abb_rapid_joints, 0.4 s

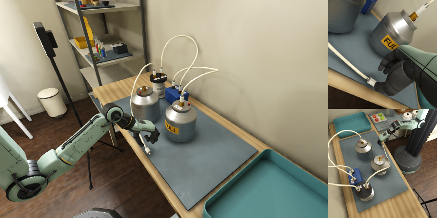R joints 10 -6 118 -15 -78 11, 506 -120 85, -6 -13 -99, 91 -42 0, 36, tips 19 29 148, 31 83 150, 8 84 150, -13 49 80. Torso joints 695. Base. Camera 126 -522 712, 63 48 -61, 60 -80 -2
MoveAbsJ [10.1,-6.1,118.4,-15.4,-77.5,10.6], vmax, fine, tool0;
g_MoveTo 36.0;
Set_thumb [19.5,28.6,148.4];
Set_index [30.7,83.4,150.2];
Set_middle [8.2,83.9,149.9];
Set_ring [-13.4,48.7,79.6];
Set_torso [695.0];
Set_base [0.0,0.0,0.0];

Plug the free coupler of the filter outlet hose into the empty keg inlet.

MoveAbsJ [10.8,-6.9,116.4,-14.8,-75.0,11.2], vmax, fine, tool0;
g_MoveTo 36.1;
Set_thumb [19.6,28.6,148.5];
Set_index [30.6,84.1,150.2];
Set_middle [8.4,84.6,149.8];
Set_ring [-13.4,48.9,78.9];
Set_base [-0.1,0.0,0.0];
